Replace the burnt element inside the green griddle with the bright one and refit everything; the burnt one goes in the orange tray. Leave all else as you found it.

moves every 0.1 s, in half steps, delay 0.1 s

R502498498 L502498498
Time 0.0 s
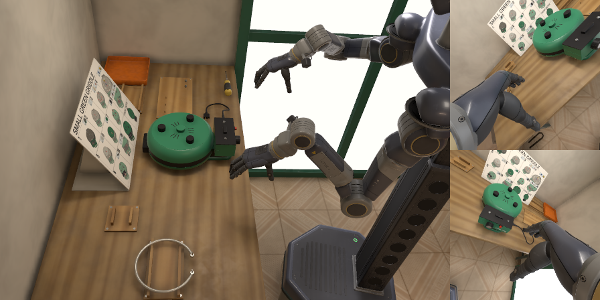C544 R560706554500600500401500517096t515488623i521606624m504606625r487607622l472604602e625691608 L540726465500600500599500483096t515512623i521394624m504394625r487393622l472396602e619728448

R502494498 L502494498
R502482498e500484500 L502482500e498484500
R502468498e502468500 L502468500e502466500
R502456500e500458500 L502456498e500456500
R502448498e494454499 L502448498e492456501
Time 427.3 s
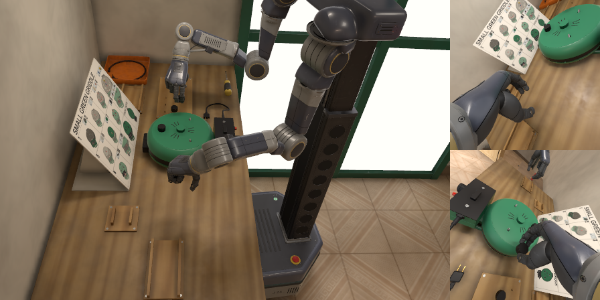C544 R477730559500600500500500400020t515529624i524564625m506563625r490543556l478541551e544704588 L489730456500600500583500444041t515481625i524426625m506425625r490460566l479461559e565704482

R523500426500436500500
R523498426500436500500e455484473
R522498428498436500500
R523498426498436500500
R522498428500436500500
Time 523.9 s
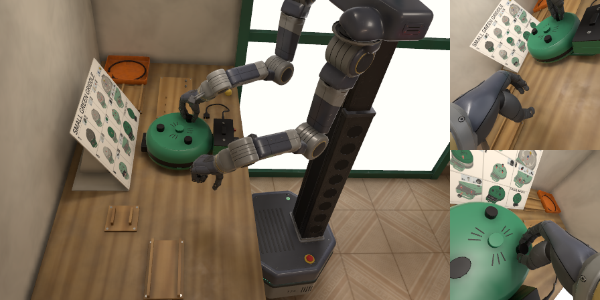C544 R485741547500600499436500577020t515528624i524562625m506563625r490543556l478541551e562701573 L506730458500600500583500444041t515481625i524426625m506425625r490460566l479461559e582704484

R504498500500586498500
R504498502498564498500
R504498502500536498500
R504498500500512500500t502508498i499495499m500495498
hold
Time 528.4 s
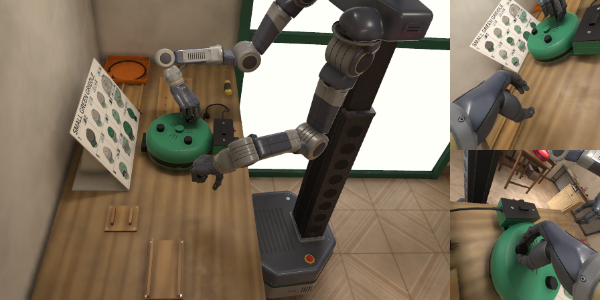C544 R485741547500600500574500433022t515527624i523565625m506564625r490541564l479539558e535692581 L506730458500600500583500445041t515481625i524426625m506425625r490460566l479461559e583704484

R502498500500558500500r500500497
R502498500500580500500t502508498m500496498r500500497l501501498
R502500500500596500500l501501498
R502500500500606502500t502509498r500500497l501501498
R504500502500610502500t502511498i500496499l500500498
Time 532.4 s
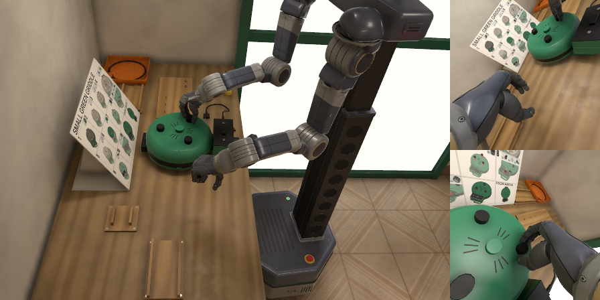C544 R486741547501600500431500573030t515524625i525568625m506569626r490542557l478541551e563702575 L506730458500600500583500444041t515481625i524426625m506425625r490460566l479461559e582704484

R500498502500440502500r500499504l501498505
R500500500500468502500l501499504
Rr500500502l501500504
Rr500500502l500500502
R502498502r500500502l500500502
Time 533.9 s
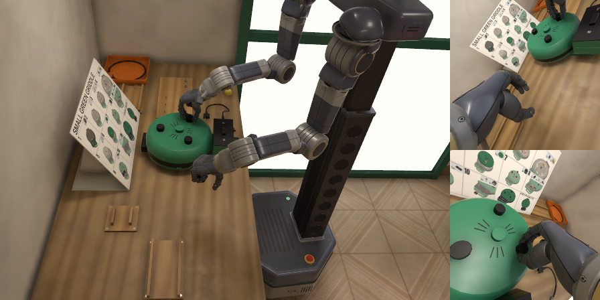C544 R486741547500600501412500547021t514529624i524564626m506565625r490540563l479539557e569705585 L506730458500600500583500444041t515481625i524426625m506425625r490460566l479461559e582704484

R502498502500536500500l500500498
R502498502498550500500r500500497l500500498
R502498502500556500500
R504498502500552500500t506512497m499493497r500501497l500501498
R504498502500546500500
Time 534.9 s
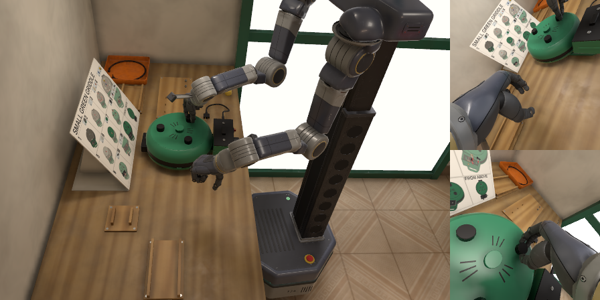C544 R486741547500600500474500597018t509531624i525564625m506563625r490542556l478541551e557698567 L506730458500600500583500444041t515481625i524426625m506425625r490460566l479461559e582704484

R500496500500530500500t512511498m500496499r499502499
R500496502500516500500
hold
R500498502
hold
Rt509508499i498494499m500496499
Rt503503500i499498500m500499500
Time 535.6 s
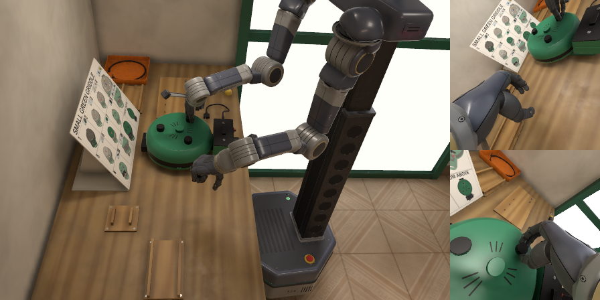C544 R486741547500600500490500600019t508530624i525564626m506563625r490543556l478541551e554695563 L506730458500600500583500445041t515481625i524426625m506425625r490460566l479461559e582704484

Rt500499500i500501500m500501500
Rt501498500i500502500m500502500
Rt502497500i500504500m500503500
Rt502496500i500504500m500505500
Rt504487500i500512500m500513500r500498504l500500503
Rt505481500i499517500m500519500r500499503l500499503
R502498502t504485500i499513500m500514500r500498507l501498506
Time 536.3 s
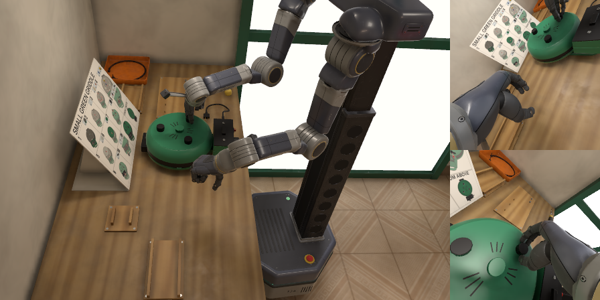C544 R486741547500600500491500600032t510524624i525571626m506570625r490543557l478541551e553695563 L506730458500600500583500445041t515481625i524426625m506425625r490460566l479461559e582704484

R502488502t503492500r500499504l501499504
R502474502r500500504l500500503
R502460502r500500502l500500502e499494488
R502448504r500500502
R503446512500490500500
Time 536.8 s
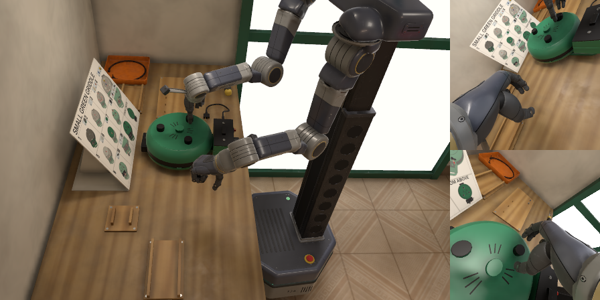C544 R485734547500600500491500600061t515509624i524584626m506584625r490541564l478540558e553694562 L506730458500600500583500445041t515481625i524426625m506425625r490460566l479461559e582704484

R501452522500478500500r500500501l501500501
R498468534500466500500r500499501
R497484546500456500500
R495494558500446500500r500499501
R496496566500436500500
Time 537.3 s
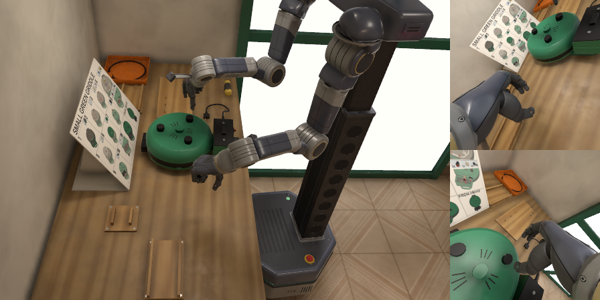C544 R485725555500600500461500592061t515509624i524584626m506584625r490540565l479540559e559700573 L506730458500600500583500444041t515481625i524426625m506425625r490460566l479461559e582704484

R496494570500430500500
R496494570500430500500
R494494570500430500500
R494494570500430500500
R496494570500430500500
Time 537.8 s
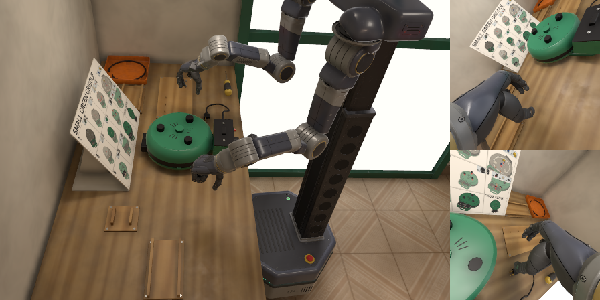C544 R483724574501600500413501548061t515509624i524584626m506584625r490540566l479540559e573705591 L506730458500600500583500444041t515481625i524426625m506425625r490460566l479461559e582704484

R496492570500430500500
R496492568500430502500
R494494568500428502500
R494494570500428500500
R494492566500430500500
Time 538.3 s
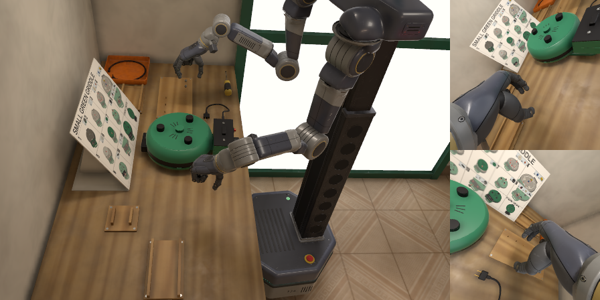C544 R481722594501600500401501483061t515509624i524584626m506584625r490540566l479540559e572705591 L506730458500600500583500445041t515481625i524426625m506425625r490460566l479461559e582704484

R495494560500434502500
R496494554500442502500
R499494542502456502500
R501496526502470500500
R503498512
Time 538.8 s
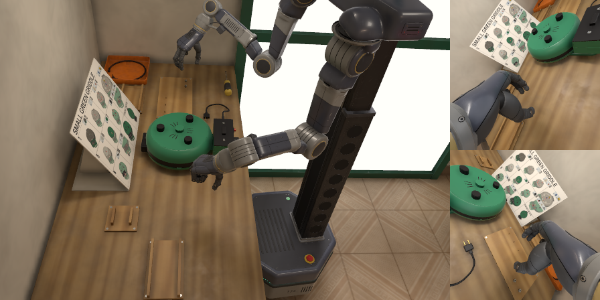C544 R479721608500600500421500438061t515509624i524584626m506584625r490540566l479540559e556703590 L505730458500600500583500445041t515481625i524426625m506425625r490460566l479461559e582704484

R502498504500496500500
hold
hold
hold
hold
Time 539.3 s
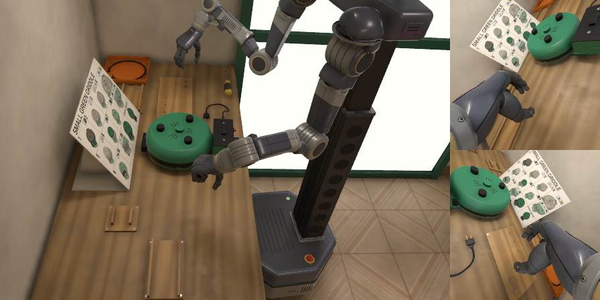C544 R479720609500600500426500433061t515509624i524584626m506584625r490540566l479540559e553702591 L506730458500600500583500445041t515481625i524426625m506425625r490460566l479461559e582704484

hold
hold
hold
hold
hold
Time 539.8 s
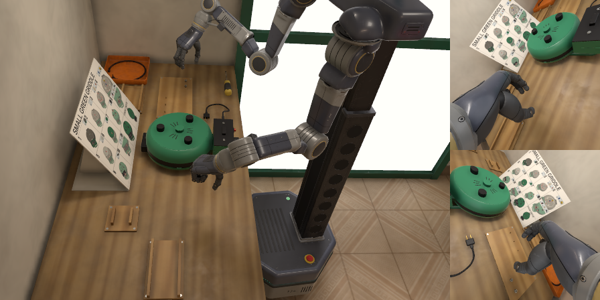C544 R479720609500600500426500433061t515509624i524584626m506584625r490540566l479540559e553702591 L506730458500600500583500444041t515481625i524426625m506425625r490460566l479461559e582704484

R502500500
done
